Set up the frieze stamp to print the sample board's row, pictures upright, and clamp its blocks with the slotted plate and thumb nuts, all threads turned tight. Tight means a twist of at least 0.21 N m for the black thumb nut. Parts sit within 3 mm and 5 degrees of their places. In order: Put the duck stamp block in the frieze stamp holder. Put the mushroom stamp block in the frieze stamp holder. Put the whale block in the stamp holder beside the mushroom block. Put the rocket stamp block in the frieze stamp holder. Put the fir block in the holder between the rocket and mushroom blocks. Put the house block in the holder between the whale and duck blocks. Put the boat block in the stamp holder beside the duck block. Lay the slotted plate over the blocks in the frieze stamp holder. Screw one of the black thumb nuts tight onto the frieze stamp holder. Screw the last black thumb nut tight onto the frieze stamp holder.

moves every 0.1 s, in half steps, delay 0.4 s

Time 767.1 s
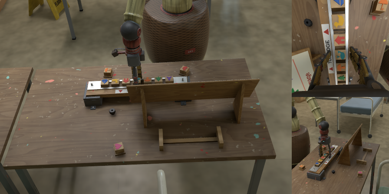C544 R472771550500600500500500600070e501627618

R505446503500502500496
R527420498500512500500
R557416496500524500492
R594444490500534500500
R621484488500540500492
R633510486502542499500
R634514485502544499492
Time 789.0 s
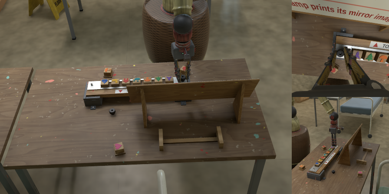C544 R525767550500600500402500482028e525618618

R500496503500406500500
R500496503500380500500
R500496503500376500500
R500498503500376500500
R500498503500376500500
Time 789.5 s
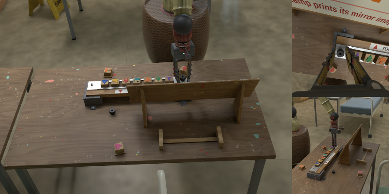C544 R525767550500600500405500469038e525618618

R501498502500376500500
R501496502500376500500
R500496503500374500500
R498496501500374500500
R498496501502376499500
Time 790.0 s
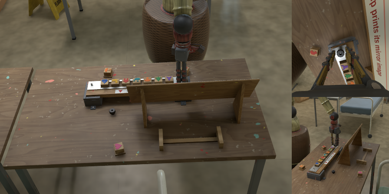C544 R525767550500600500484500401038e525618618

R498496501502376499500
R498498501500376500500
R500498503499376498500
R501496502499376498500
R501496502500376500500
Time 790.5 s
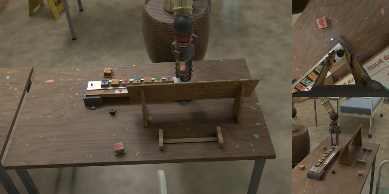C544 R525767550500600500583500444038e525618618

R500496503500376500500
R500498503500376500500
R498498501499376498500
R501498502500376500500
R500496503500376500500
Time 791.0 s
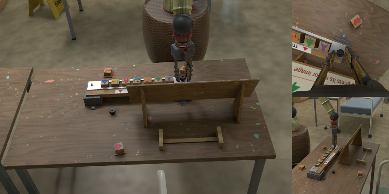C544 R525767550500600500587500550038e525617617

R500496503500376500500
R500496503499376498500
R501498502499376498500
R500498503500376500500
R500498503500384500476
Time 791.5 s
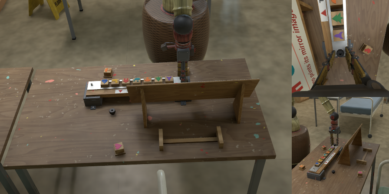C544 R525767550500600500492500600038e525617617

R501496502500424500500
hold
hold
hold
hold
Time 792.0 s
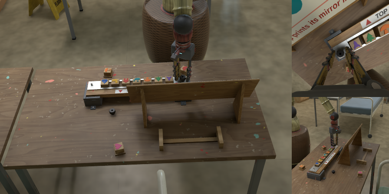C544 R525767550500600500408500538038e525617617

hold
hold
hold
hold
R498498501500550500500
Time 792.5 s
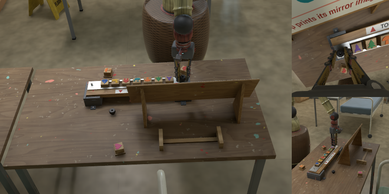C544 R525767550500600500403500526027e525617617

R498498501500600500500
R498498501500622500500
R498498501498624501500
R498498501498624501500
R497498503500624500500
